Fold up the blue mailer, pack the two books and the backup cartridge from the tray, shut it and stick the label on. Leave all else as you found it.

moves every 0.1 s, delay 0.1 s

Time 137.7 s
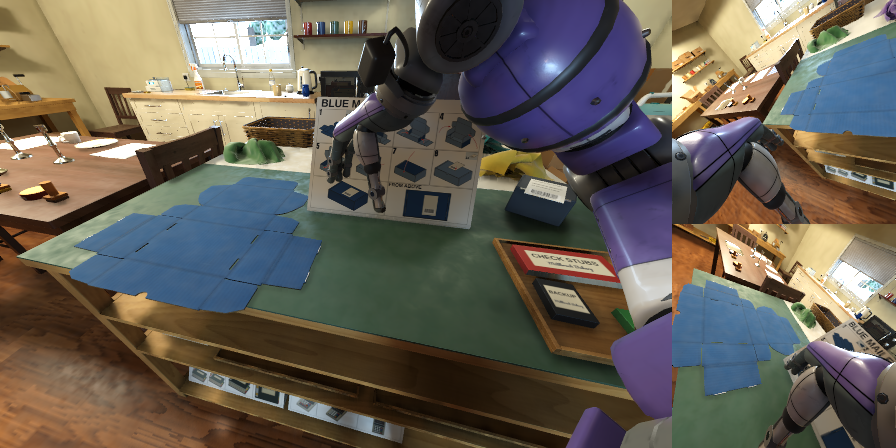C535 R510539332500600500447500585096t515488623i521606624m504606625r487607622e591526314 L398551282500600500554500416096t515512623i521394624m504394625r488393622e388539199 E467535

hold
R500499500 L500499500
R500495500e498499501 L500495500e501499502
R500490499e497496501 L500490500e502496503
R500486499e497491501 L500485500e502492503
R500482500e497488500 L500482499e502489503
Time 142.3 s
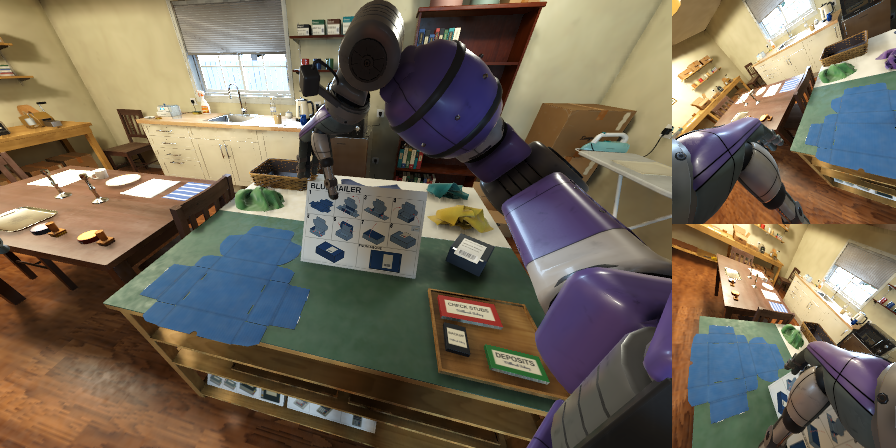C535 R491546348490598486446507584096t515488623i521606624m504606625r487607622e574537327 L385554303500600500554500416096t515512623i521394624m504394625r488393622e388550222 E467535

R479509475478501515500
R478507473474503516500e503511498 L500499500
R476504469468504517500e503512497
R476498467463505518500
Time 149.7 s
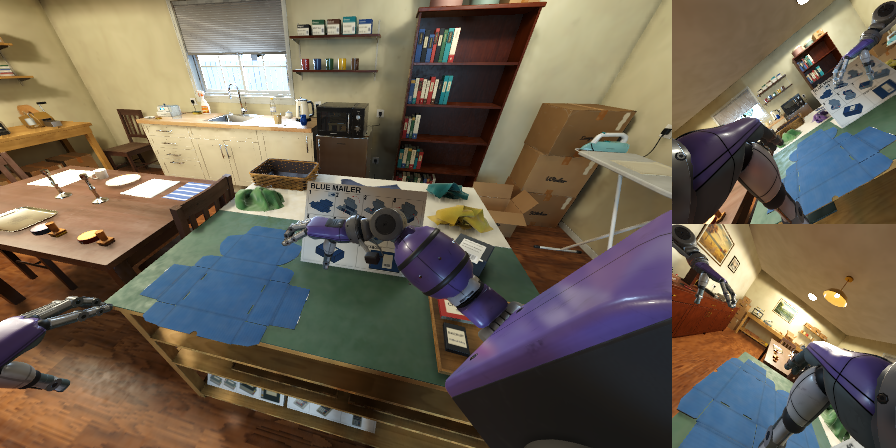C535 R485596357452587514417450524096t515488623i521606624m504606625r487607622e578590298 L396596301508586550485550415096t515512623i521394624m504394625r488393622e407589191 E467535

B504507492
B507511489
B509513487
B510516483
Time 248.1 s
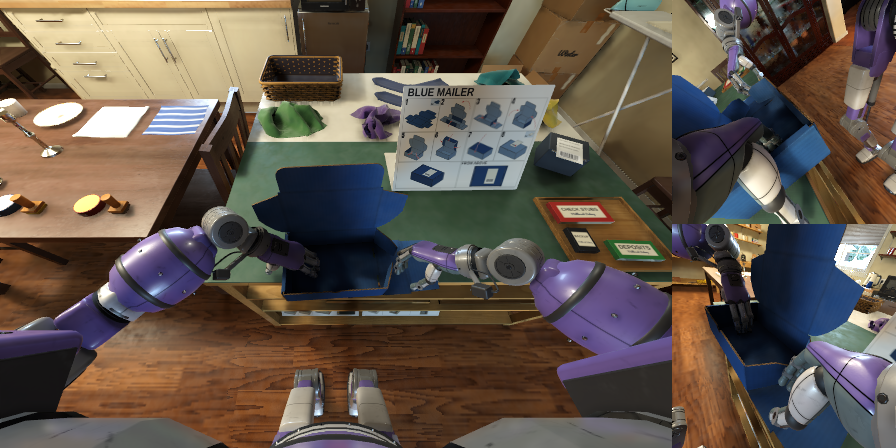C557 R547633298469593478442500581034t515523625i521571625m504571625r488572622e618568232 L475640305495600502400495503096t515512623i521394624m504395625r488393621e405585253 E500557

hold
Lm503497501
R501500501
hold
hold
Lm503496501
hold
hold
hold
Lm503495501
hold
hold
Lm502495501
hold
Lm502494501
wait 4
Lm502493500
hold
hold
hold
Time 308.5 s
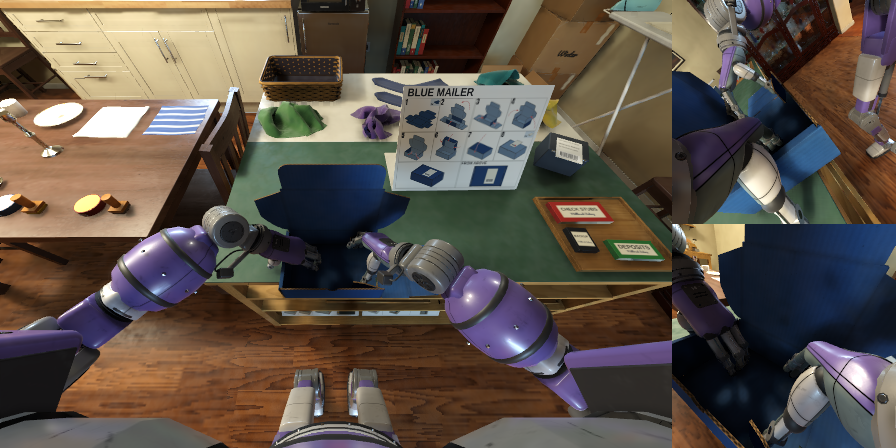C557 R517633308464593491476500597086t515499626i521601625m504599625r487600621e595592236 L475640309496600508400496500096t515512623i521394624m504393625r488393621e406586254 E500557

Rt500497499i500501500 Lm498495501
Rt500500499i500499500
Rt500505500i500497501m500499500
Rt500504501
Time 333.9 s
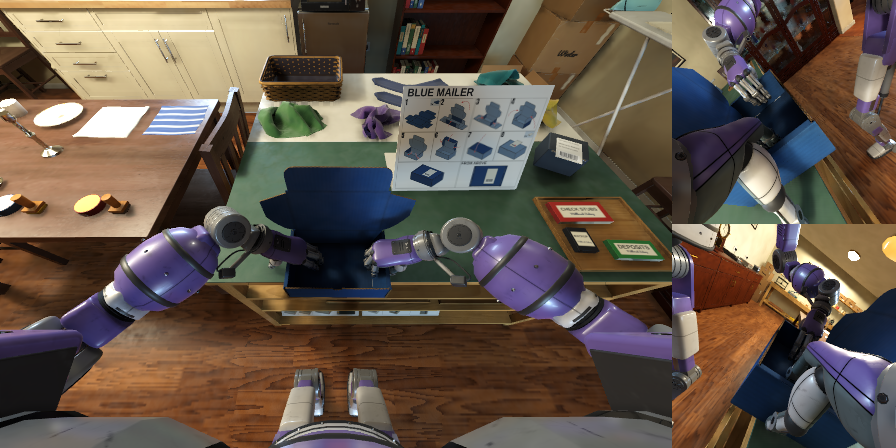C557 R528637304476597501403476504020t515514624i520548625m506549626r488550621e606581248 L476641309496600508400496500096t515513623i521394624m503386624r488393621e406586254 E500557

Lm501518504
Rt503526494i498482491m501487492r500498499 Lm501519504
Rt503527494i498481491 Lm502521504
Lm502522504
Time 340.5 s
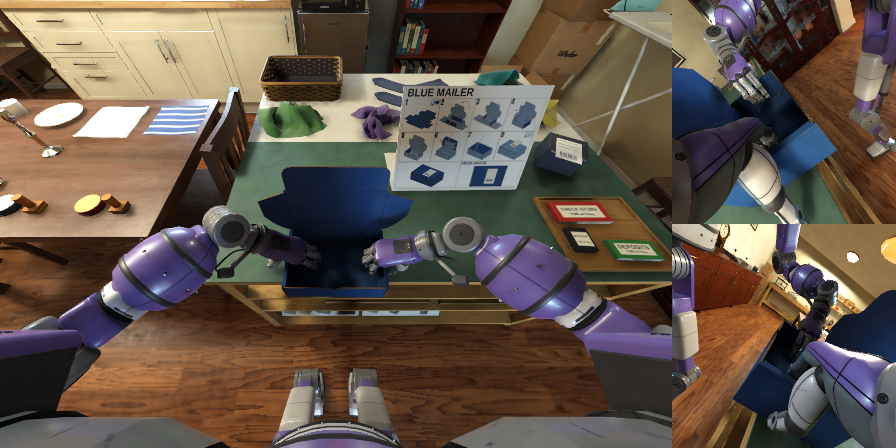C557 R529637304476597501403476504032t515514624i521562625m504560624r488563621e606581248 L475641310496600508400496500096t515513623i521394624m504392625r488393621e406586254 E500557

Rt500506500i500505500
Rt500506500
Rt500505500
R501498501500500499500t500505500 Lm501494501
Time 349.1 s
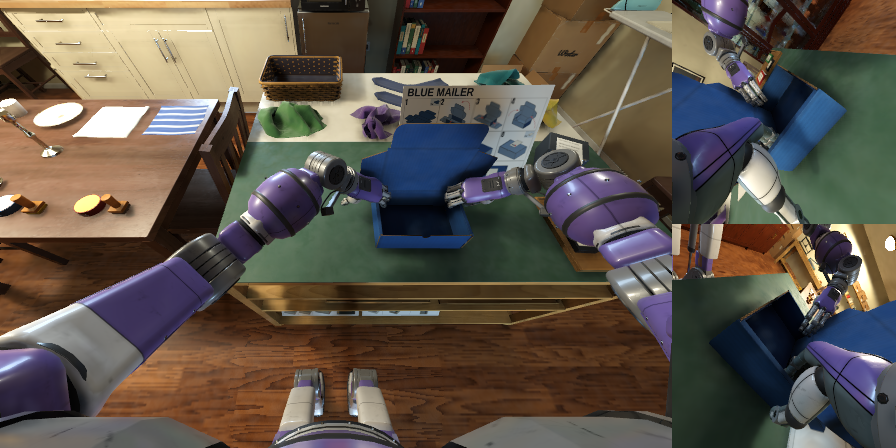C557 R595631353500593537400499501030t515525625i521570625m504570625r488570622e606569269 L525631354500593537400500501096t515513623i521394624m504393625r488393621e451586285 E500557

hold
hold
hold
hold
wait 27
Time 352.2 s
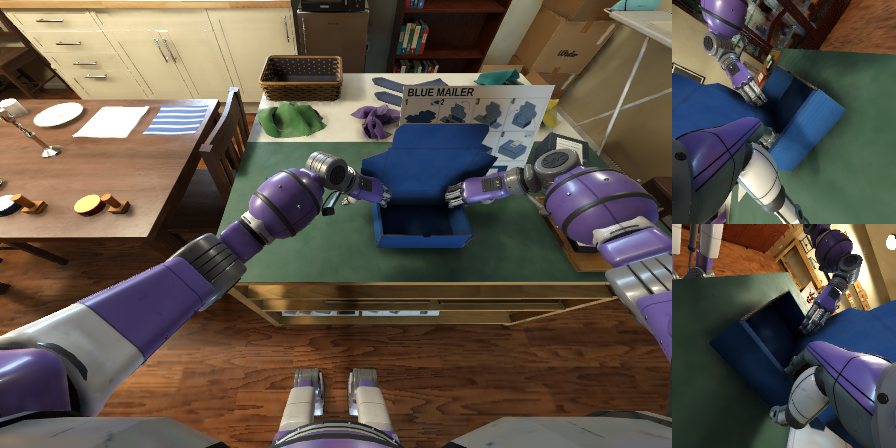C557 R595632353500593537400500501031t515524625i521570625m504570625r488570622e606569269 L525631354500593538400500501096t515513623i521394624m504393625r488393621e451587285 E500557

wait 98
Rt500498500i500503501
Rt499489502i500513503m500507502r500504501
Rt499476501i500524501m500520502r500515502
Rt500471500i500527499m500529501r500525502
Rt501473497i500523497m500529499r500526501
Rm500519498r500522498
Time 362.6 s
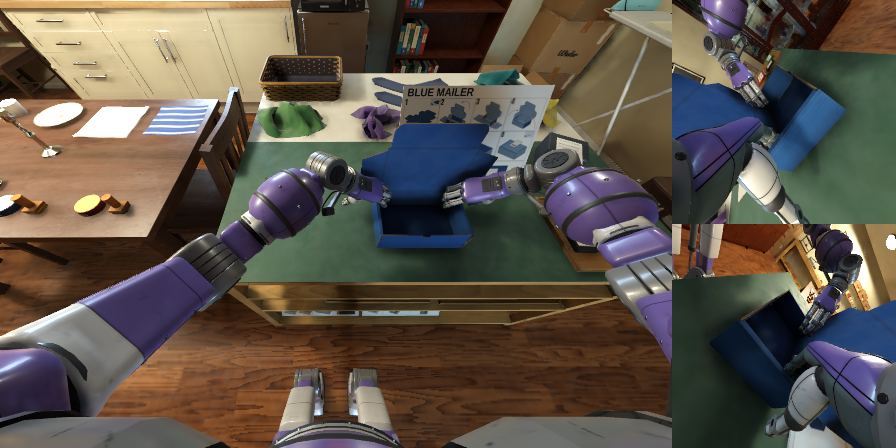C557 R595632353500593537400500501080t515499626i521596627m504593627r488589624e606569269 L525631354500593538400500501096t515513623i521394624m504393625r488393621e451587285 E500557

Ri500506498r500514497
hold
hold
hold
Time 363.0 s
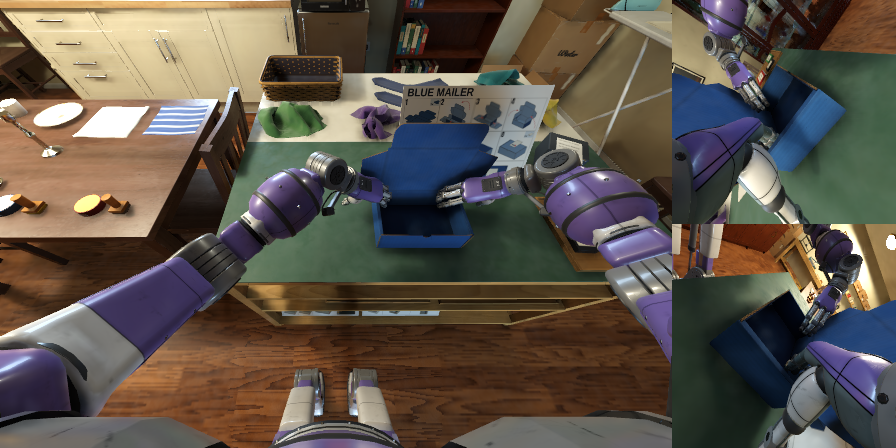C557 R595632353500593537400500501096t515488623i521604625m503607626r488607621e606569269 L525631354500593538400500501096t515513623i521394624m504393625r488393621e451587285 E500557

hold
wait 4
R501478499t500507502i500498501m501497500r500497500 L500478498
R502456496i500496501m501495500r500495500 L499457495499499499500
R506451492498504502500i500496500m500495500r500495500 L495450489496497497500
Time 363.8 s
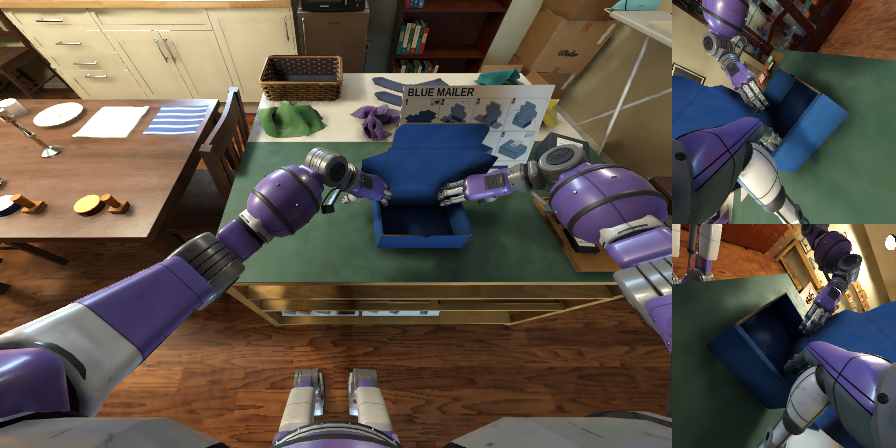C557 R596622353501593538400500501096t515492624i521601626m504604626r488604621e610565267 L525622353501593537400500501096t515513623i521394624m504393625r488393621e449585286 E500557

R509465487494509505500m500496500r500495500e518482485 L490462481492495495500
R513479486492513507500t500502500i500501500m499500500r500497500 L486476476489493494500
R516489486492515508500t500508501i500497501m500499500 L483486473486491492500
R517496485492515508500t499500500i500498500 L481493471485491491500
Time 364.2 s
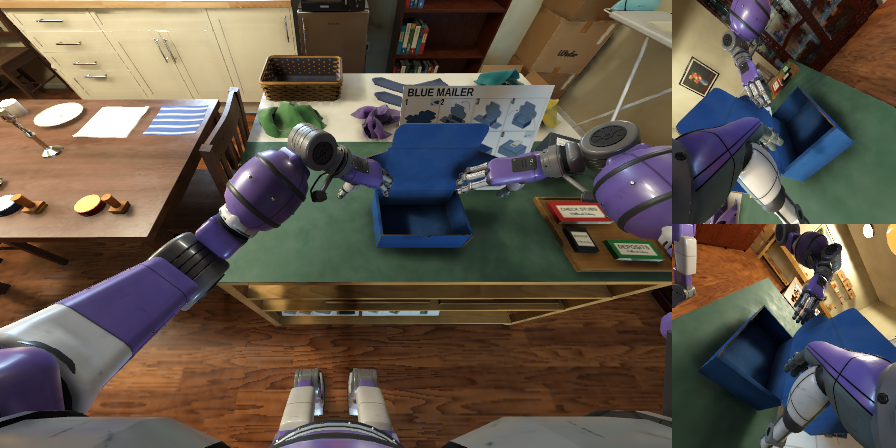C557 R601612347498596528402492519089t516497625i521600626m504601626r488599621e617560260 L520611343506597524401509490096t515513623i521394624m504393625r488393621e442587283 E500557

R517496485491515508500t500504501i500495500m500498500 L478494471486491491500
R517496485491516508500t500496499i500502499 L469495473487492492500
R517497485491516508500t500501500i500501500 L459496477489493493500
R515498486492516507500t500497499i500503500m500499500 L451497486493495495500
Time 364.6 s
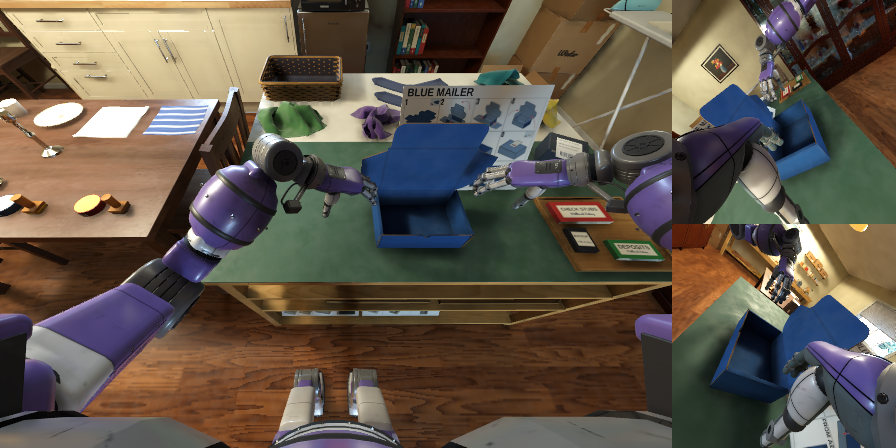C557 R607611340492598517410485542087t515497625i521598626m504600626r488599621e620557254 L507609332516598507404517476096t515513623i521394624m504393625r488393621e430591273 E500557

R513499488493516506500t500498499 L446498493497497497500
R509500491493517504500 L445499497500498498500
R506501493494518502500 L445500498500498499500
R502502496496518501500 L447500498500498499500
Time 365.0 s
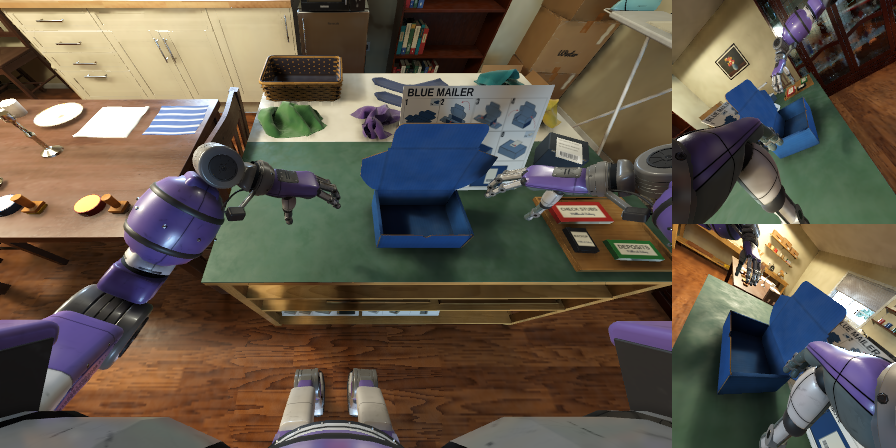C557 R612611335489599510427485567089t515495624i521599626m504599625r488599621e624553247 L482608329520598506406521472096t515513623i521394624m504393625r488393621e414588264 E500557

R499503498497518500500 L447500498500498499500
R497504500497519499500 L445500498500498499500
R497504500497519498500 L445499498
R497504500497519498500 L446499497500498499500
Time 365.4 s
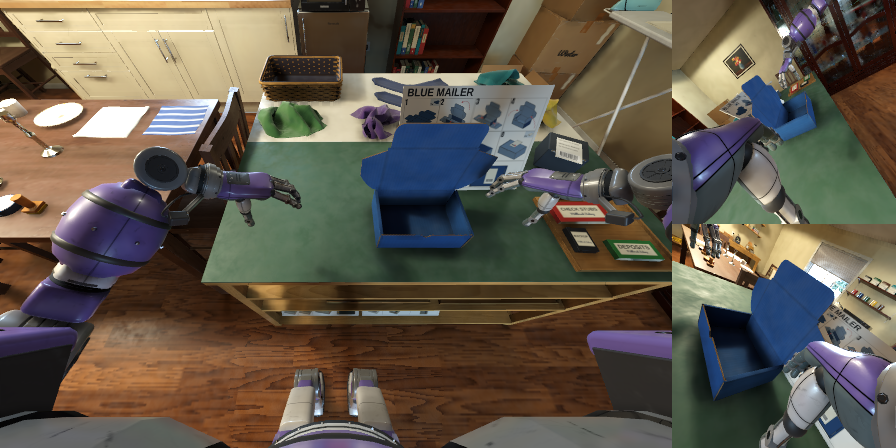C557 R611612335493599508445489583089t515495624i521599626m504599626r488599621e626546242 L461607329521597507407522470096t515513623i521394624m504393625r488393621e402582255 E500557

R496504500497519499500 L446500497
R496504500496519499500 L446500498500498499500
R497504500496519498500 L447499498500498499500
R497504501497519498500 L447500497500498500500
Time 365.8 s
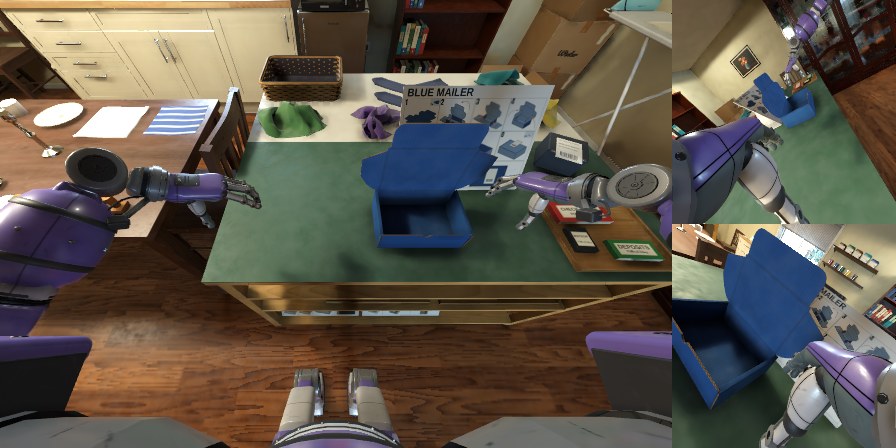C557 R610614335497600504470495595089t515495624i521599626m504599626r488599621e627542241 L438607328523597508409525467096t515513623i521394624m504393625r488393621e394576247 E500557

R497504501497519498500 L446500497500498500500
R497503501497519499500 L446500498500498499500
R497503501497518499500 L450499498
R498502501498512499500 L469499499500499500500
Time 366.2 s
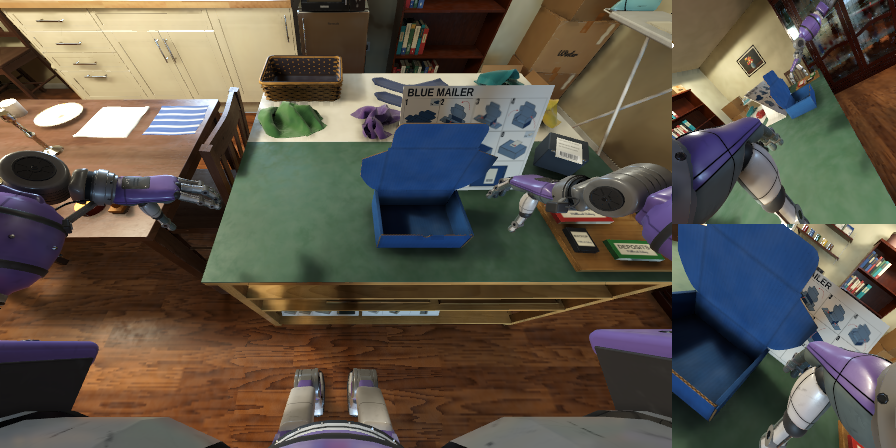C557 R608615335499600500497500600089t515495624i521599626m504599626r488599621e627543242 L416607327525596509410526465096t515513623i521394624m504393625r488393621e390571245 E500557

L489500500
hold
hold
hold
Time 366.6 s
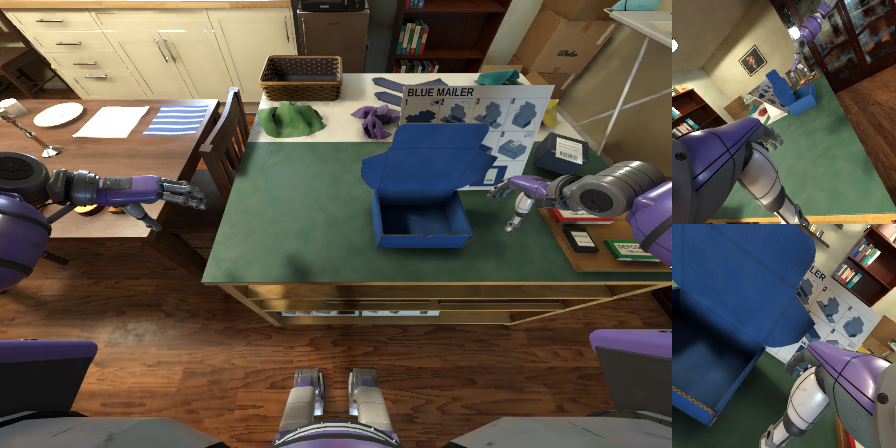C557 R608616335500600500501500600089t515495624i521599626m504599626r488599621e627544242 L413607327524597510410526464096t515513623i521394624m504393625r488393621e390570245 E500557

hold
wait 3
B500497500
B500493500
B500489500
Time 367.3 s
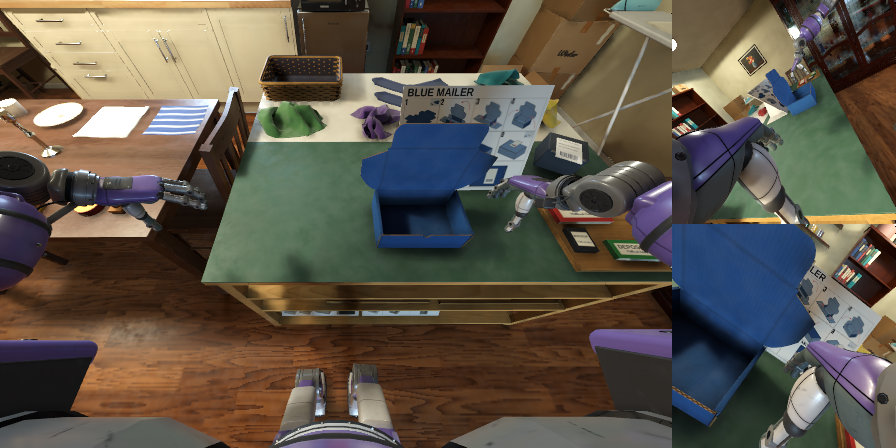C557 R608615335500600500501500600089t515495624i521599626m504599626r488599621e628544242 L413607327524597510410526464096t515513623i521394624m504393625r488393621e391570245 E500557

B500486500
B500482500
B500478500
B500475500
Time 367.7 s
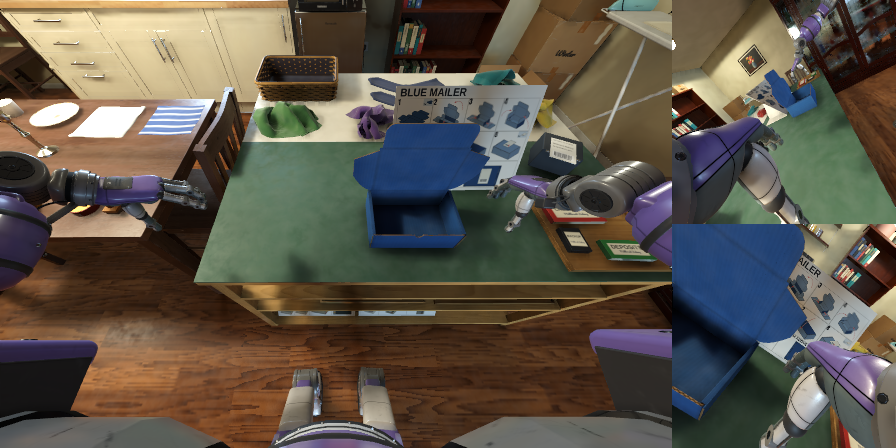C557 R608615335500600500501500600089t515495624i521599626m504599626r488599621e628544242 L413607327524597510410526464096t515513623i521394624m504393625r488393621e391570245 E500557

B500472500
B500470500
B500467500
B500465500
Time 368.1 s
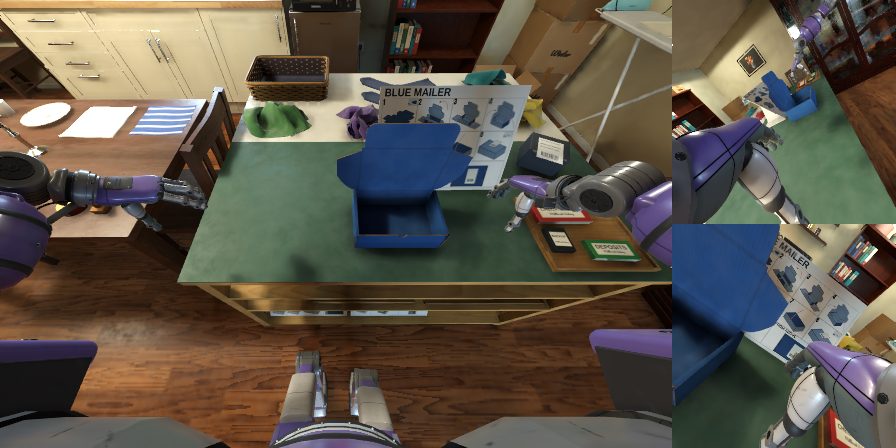C557 R608615335500600500501500600089t515495624i521599626m504599626r488599621e629544242 L413607327524597510410526464096t515513623i521394624m504393625r488393621e392570245 E500557

B500463500
B500462500
B500462500
B500462500
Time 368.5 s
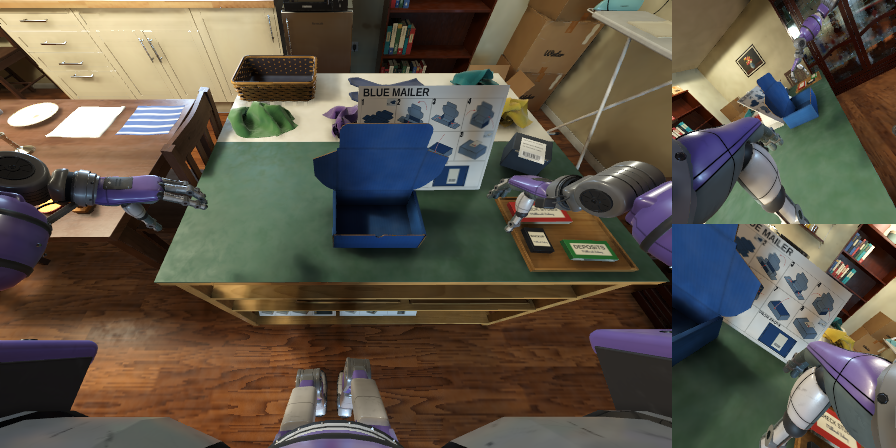C557 R608616335500600500501500600089t515495624i521599626m504599626r488599621e629544242 L413607327524597510410526464096t515513623i521394624m504393625r488393621e392570245 E500557

B500461500
B500460500
B500461500
B500462500
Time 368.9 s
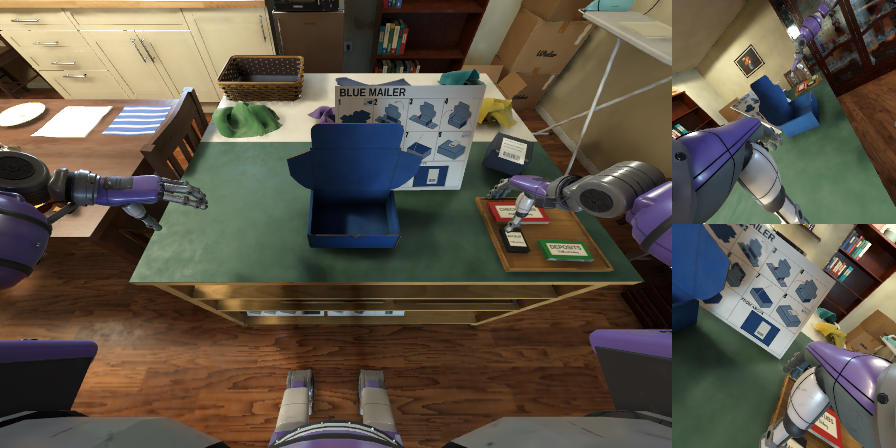C557 R608616335500600500501500600089t515495624i521599626m504599626r488599621e629544242 L413607327524597510410526464096t515513623i521394624m504393625r488393621e392570245 E500557

B500463500
B500465500
B500467500
B500469500
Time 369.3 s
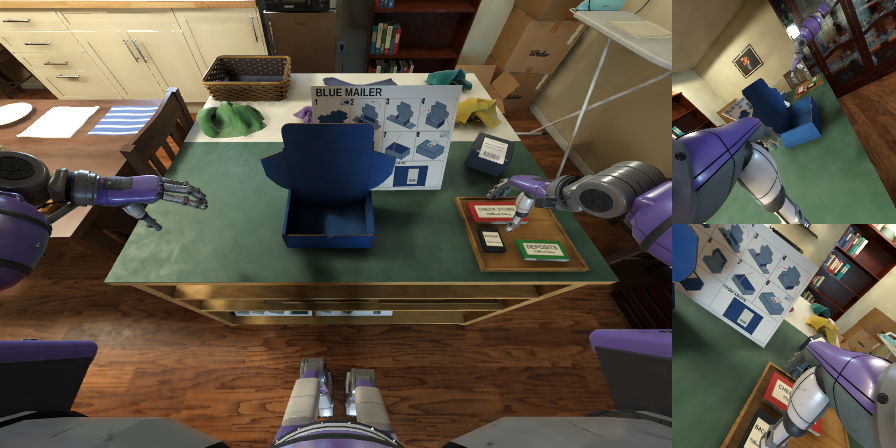C557 R608616335500600500501500600089t515495624i521599626m504599626r488599621e628544242 L413607327524597510410526464096t515513623i521394624m504393625r488393621e391570245 E500557

B500472500
B500474500
B500477499
B500480499
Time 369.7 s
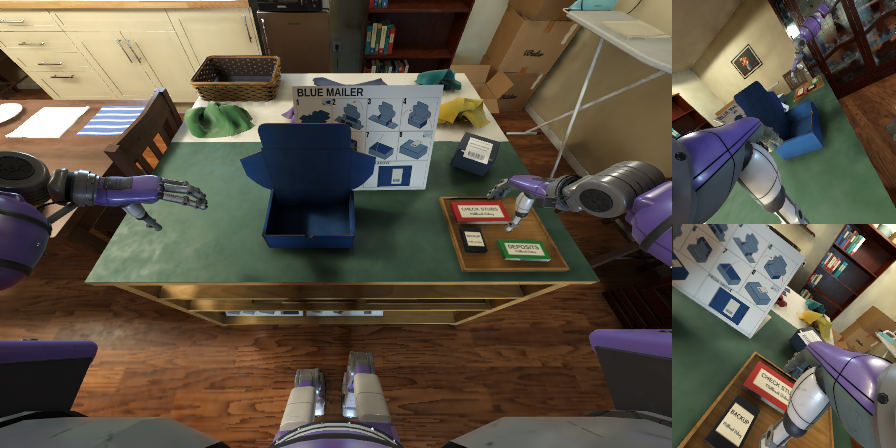C557 R608615335500600500501500600089t515495624i521599626m504599626r488599621e628544242 L413607327524597510410526464096t515513623i521394624m504393625r488393621e391570246 E500557

B500484500
B500487501
B500491500
B500495500
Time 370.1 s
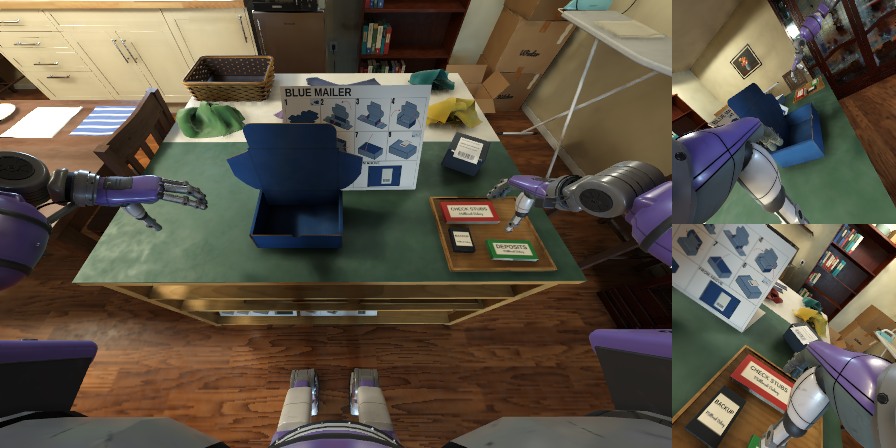C557 R608616335500600500501500600089t515495624i521599626m504599626r488599621e627544242 L413607327524597510410526464096t515513623i521394624m504393625r488393621e390570245 E500557

hold
hold
hold
hold
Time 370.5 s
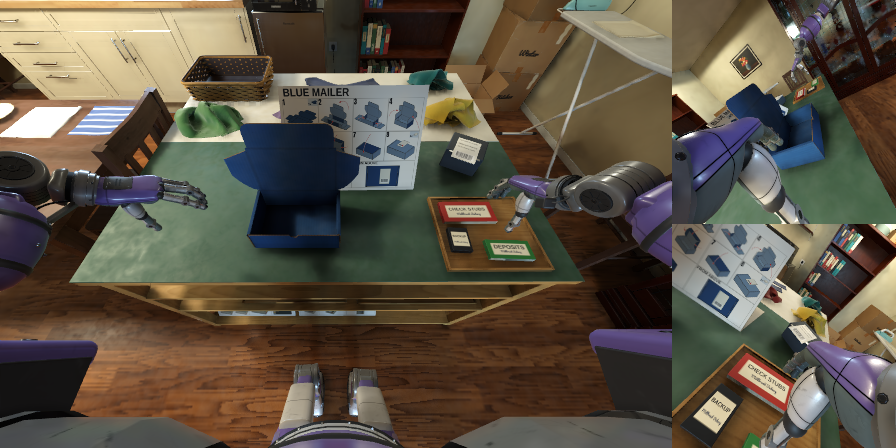C557 R608615335500600500501500600089t515495624i521599626m504599626r488599621e627544242 L413607327524597510410526464096t515513623i521394624m504393625r488393621e390570245 E500557

hold
hold
hold
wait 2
R497508516
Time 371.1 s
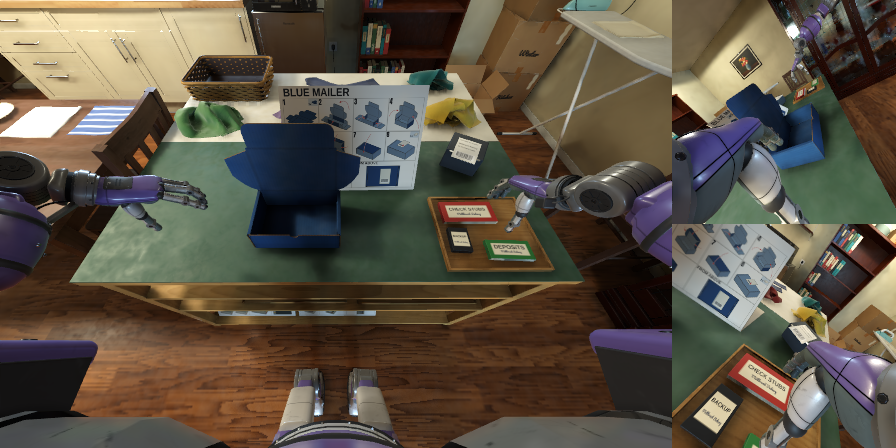C557 R608616335500600500501500600089t515495624i521599626m504599626r488599621e627544242 L413607327524597510410526464096t515513623i521394624m504393625r488393621e390570245 E500557

R493516532
R489520540
R490518537
R494511523
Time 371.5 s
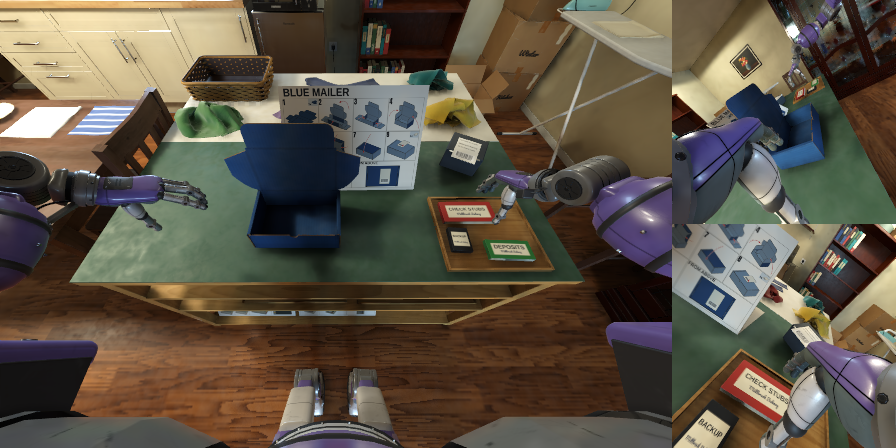C557 R605622348499600499501501600089t515495624i521599626m504599626r488599621e619561253 L413607327524597509410526464096t515513623i521394624m504393625r488393621e390570245 E500557

R498504508
R500500501501500499500
hold
hold
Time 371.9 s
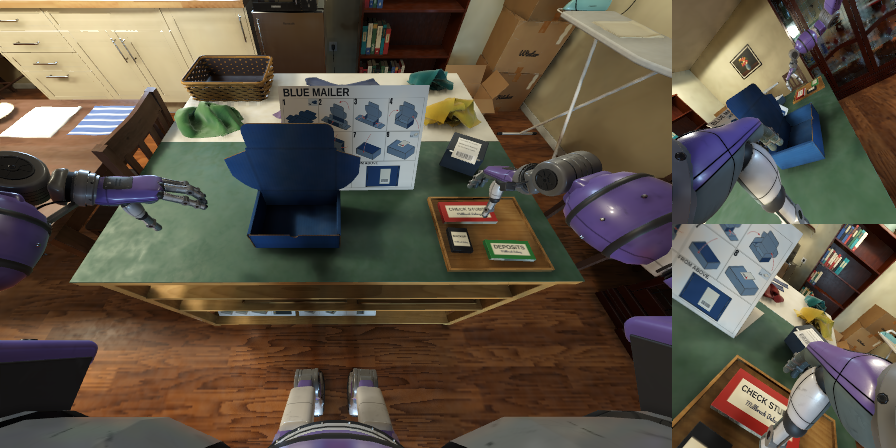C557 R604624352500600500501500600089t515495624i521599626m504599626r488599621e617562255 L413607327524597510410526464096t515513623i521394624m504393625r488393621e390570246 E500557

hold
hold
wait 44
R501515500
R501529500
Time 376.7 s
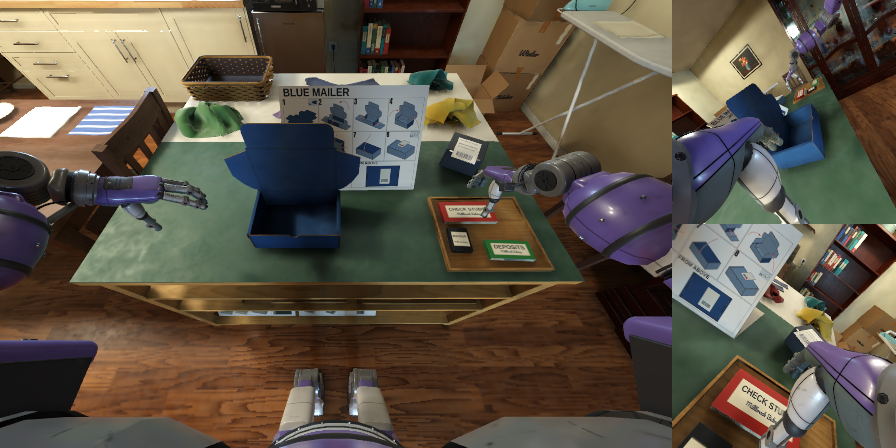C557 R605626352500600500501500600089t515495624i521599626m504599626r488599621e617563255 L413607327524597510410526464096t515513623i521394624m504393625r488393621e390570246 E500557

R500532499
R500525500
R500521500
R500518500
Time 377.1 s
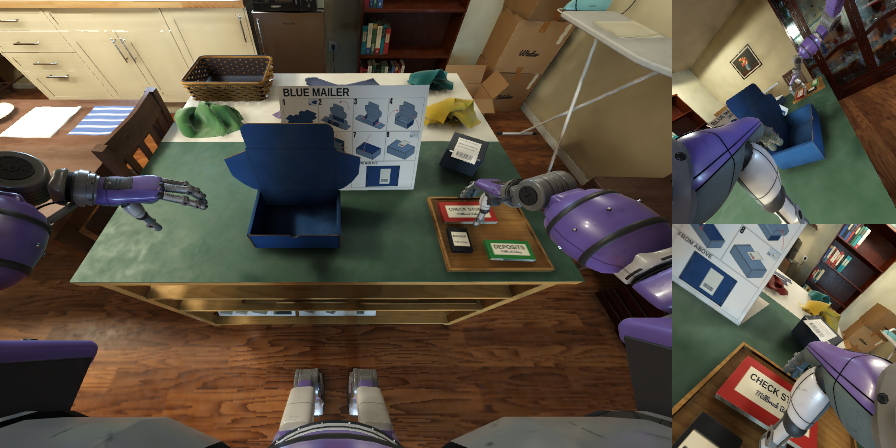C557 R604637352500600500501500600089t515495624i521599626m504599626r488599621e613568256 L413607327524597510410526464096t515513623i521394624m504393625r488393621e390570245 E500557

R500511500
hold
hold
hold
hold
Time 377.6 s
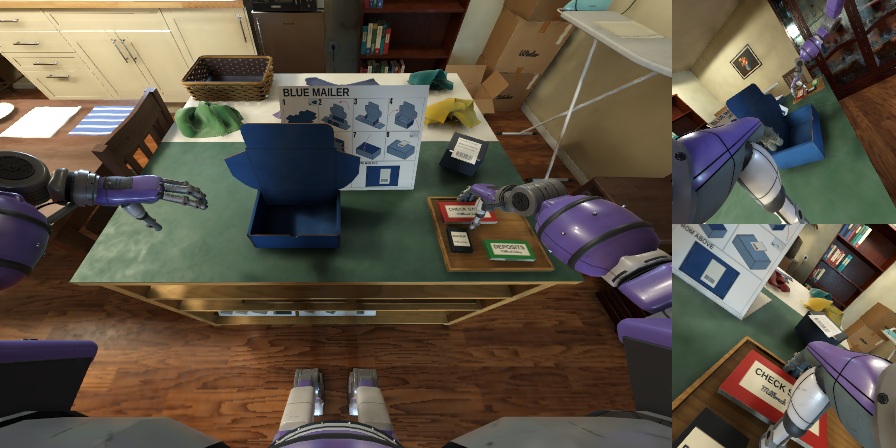C557 R604640352500600500501500600089t515495624i521599626m504599625r488599621e612570257 L413607327524597510410526464096t515513623i521394624m504393625r488393621e390570245 E500557

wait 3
R500500501t500505501i500497500m500497500r500496500
R500500503t500511500i500492500m500491500r500490500
Rt500513500i500490500m500488500r500488500
Rt500510500i500490500m500488500r500489500
Rt500497500i500497500m500499500r500499500
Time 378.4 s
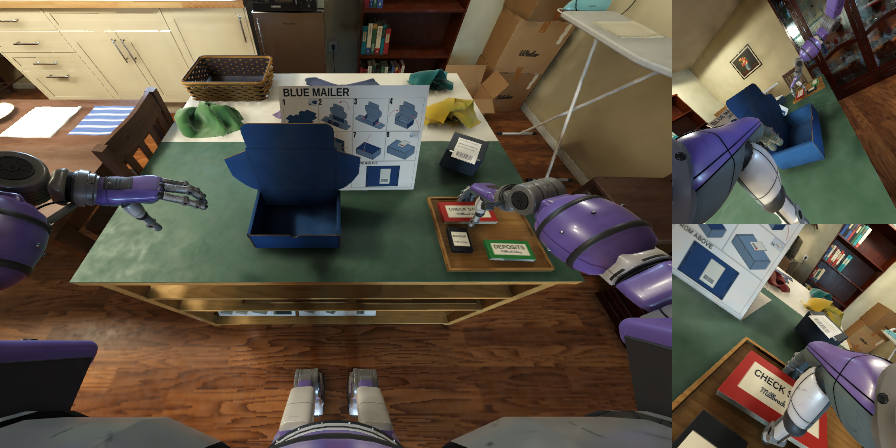C557 R604640352500600500501500600072t515504624i521591626m504591625r488590621e612570257 L413607327524597510410526464096t515513623i521394624m504393625r488393621e390570245 E500557

Rt500511500m500499500r500499500
Rt500523499i500495500m500498499r500498500
Rt501531497i500490500m500495499r500496500
Ri500487500m501493499
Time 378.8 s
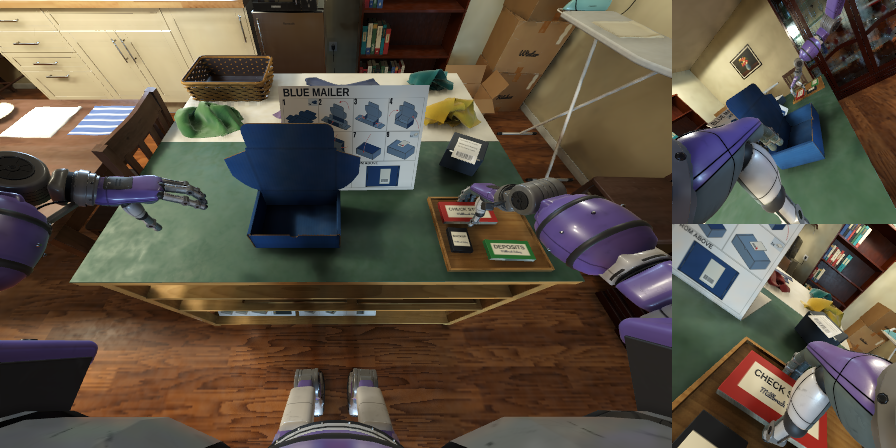C557 R604640352500600500501500600071t516505624i521591626m504591625r487590621e612570257 L413607327524597510410526464096t515513623i521394624m504393625r488393621e390570245 E500557

Rt500528497i500484500m501490500
hold
Rt499527497r501494500
Ri500485500
hold
R500497500
R500487500
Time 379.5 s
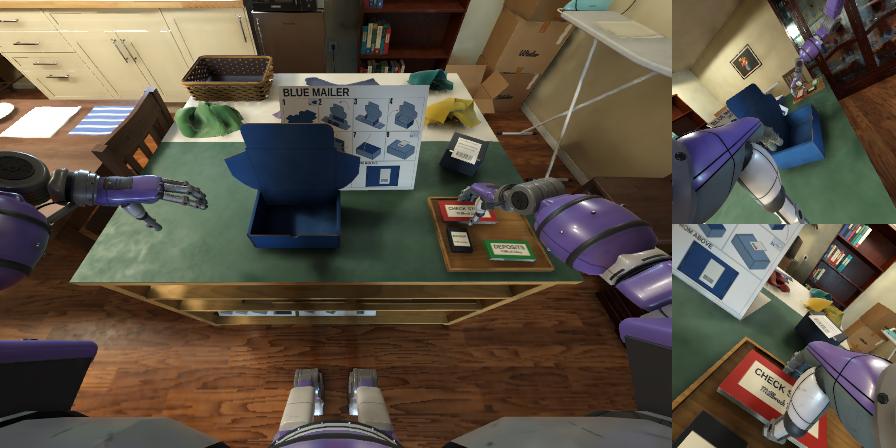C557 R604640352500600500501500600070t516506625i521590626m504590625r488590621e612570257 L413607327524597510410526464096t515513623i521394624m504393625r488393621e390570245 E500557

R501474500
R500461500
R495456500
R484457498
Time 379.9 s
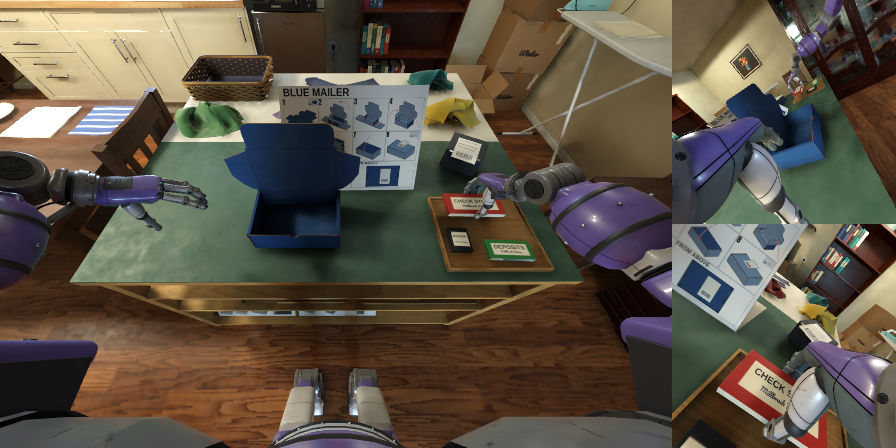C557 R603623352500600500501500600070t516506625i521590626m504590626r488590621e616564255 L413607327524597510410526464096t515513623i521394624m504393625r488393621e390570245 E500557

R471467496
R458480494e500498503
R451493493
R447498493
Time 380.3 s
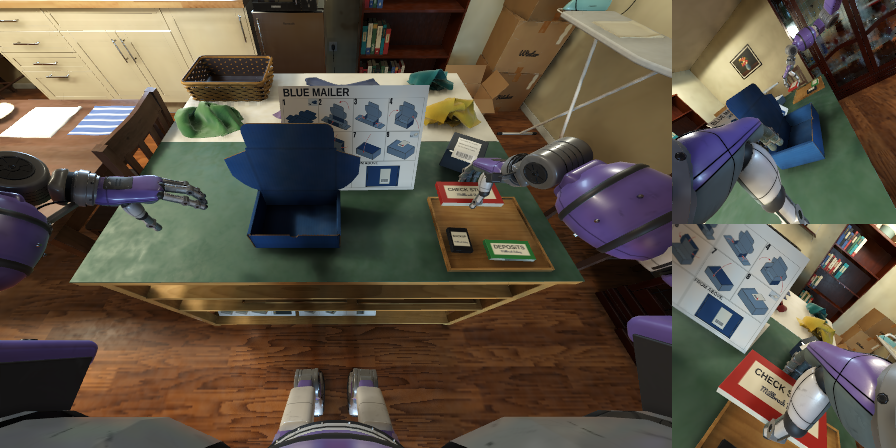C557 R588616350500600500501500600070t516506625i521590626m504590626r488590621e617563256 L413607327524597509410526464096t515513623i521394624m504393625r488393621e390570245 E500557

R447499493
R447499492
R448499492
R448499493
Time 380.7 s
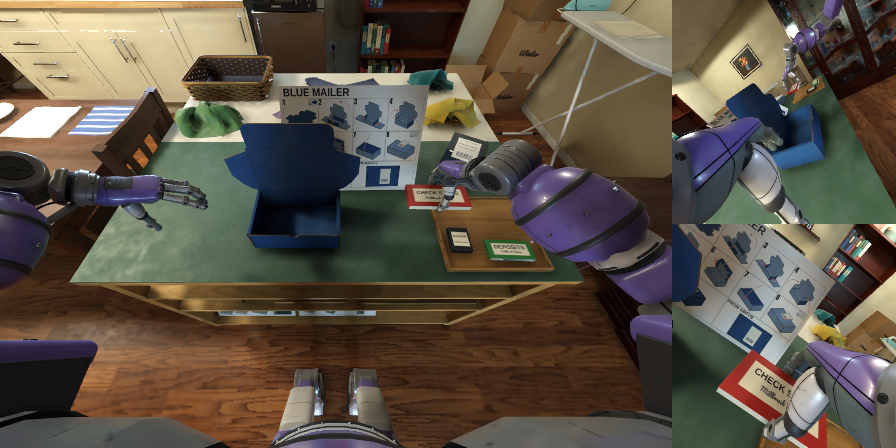C557 R566616347500600500501500600070t516506625i521590626m504590626r488590621e610571261 L413607327524597509410526464096t515513623i521394624m504393625r488393621e390570245 E500557

R448499493
R448500493
R448499493
R448499493e469514519
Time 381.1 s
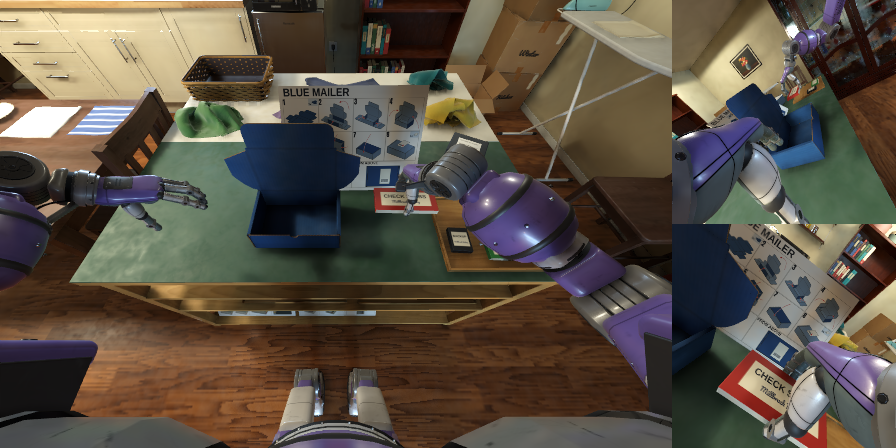C557 R543615344500600500501500600070t516506625i521590626m504590626r488590621e597580268 L413607327524597509410526464096t515513623i521394624m504393625r488393621e390570245 E500557

R448499492
R447499492
R447500493
R448500495
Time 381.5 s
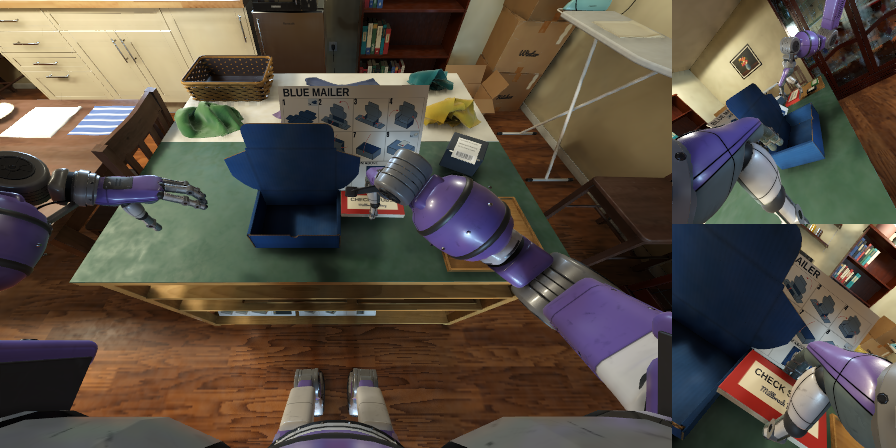C557 R521615342500600500501500600070t516506625i521590626m504590626r488590621e582585276 L413607327524597509410526464096t515513623i521394624m504393625r488393621e390570245 E500557

R446501496
R447503499e457504515
R448504501e457500514
R447504502e455499512
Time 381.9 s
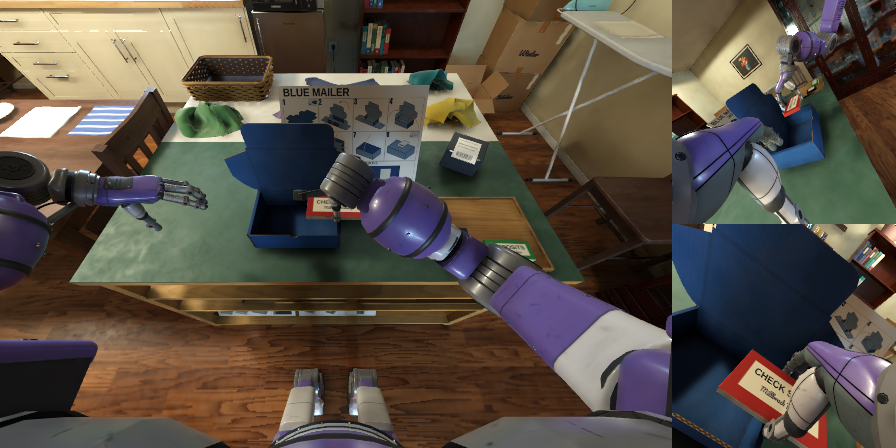C557 R499616341500600500501500600070t516506625i521590626m504590626r488590621e563587282 L413607327524597509410526464096t515513623i521394624m504393625r488393621e390570245 E500557

R448503502e455497509
R447504501
R454503501
R473502500
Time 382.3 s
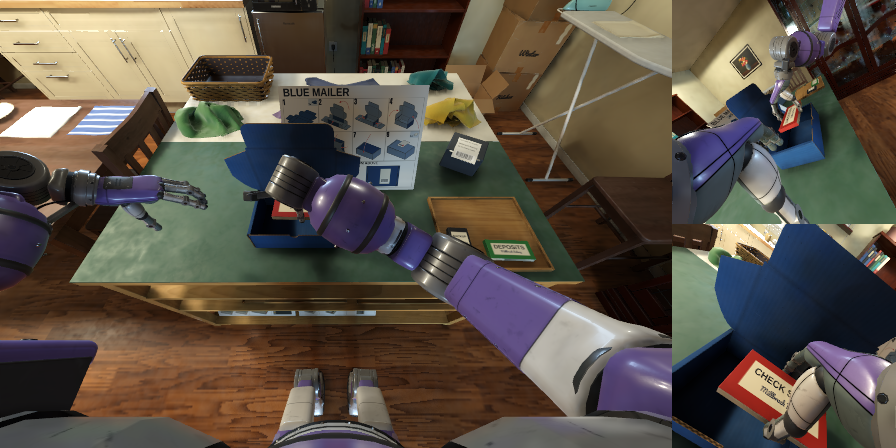C557 R477618342501600500501500600070t516506625i521590626m504590626r488590621e544585285 L413607327524597509410526464096t515513623i521394624m504393625r488393621e390570245 E500557

R493500501
hold
R501500500
hold
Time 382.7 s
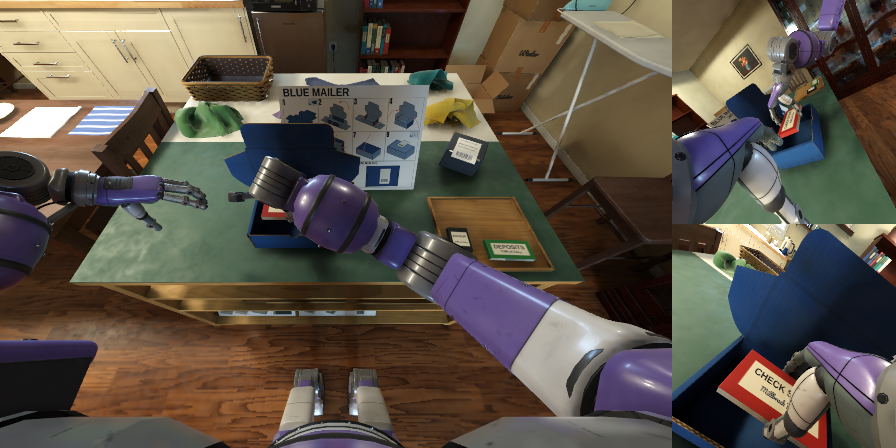C557 R475618342500600500501500600070t516506625i521590626m504590626r488590621e542585285 L413607327524597510410526464096t515513623i521394624m504393625r488393621e390570245 E500557

hold
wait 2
Rt498528497m500491499
hold
hold
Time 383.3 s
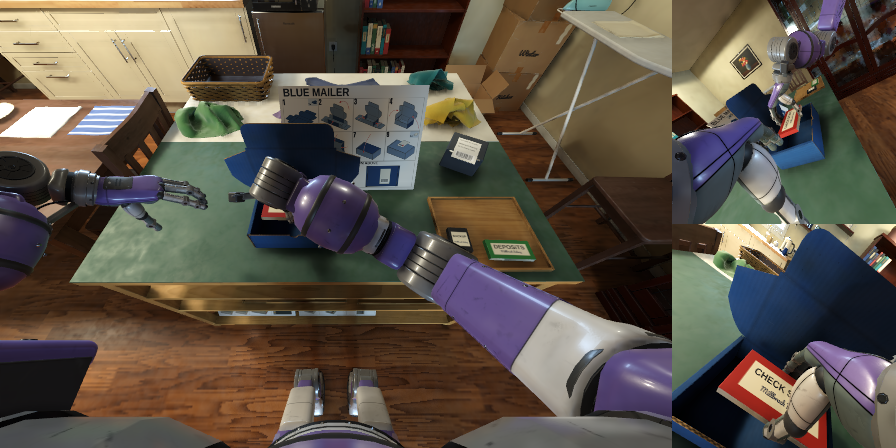C557 R475618342500600500501500600070t515506625i521590626m504590625r488590621e543585285 L413607327524597510410526464096t515513623i521394624m504393625r488393621e390570245 E500557

hold
hold
hold
hold
hold
hold
hold
hold
hold
Rt500528497
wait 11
Rt501528497r500495500
hold
hold
hold
